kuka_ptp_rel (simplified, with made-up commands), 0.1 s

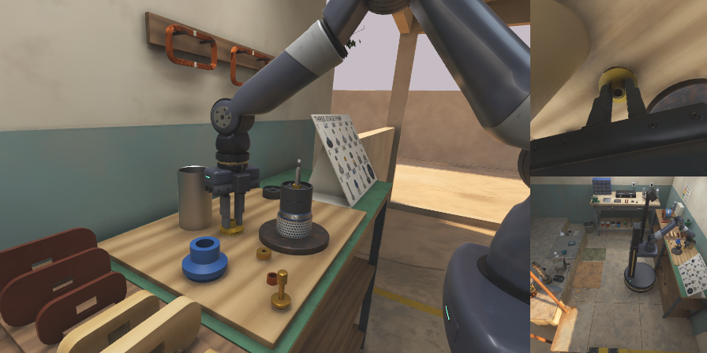R joints -6 51 74 0 55 -154, 578 58 36, 0 0 -100, -34 -94 0, 21. Torso joints 492. Base. Camera 237 497 281, 50 -83 -25, -85 -52 4

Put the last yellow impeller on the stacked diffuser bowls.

GRIP(11.3)
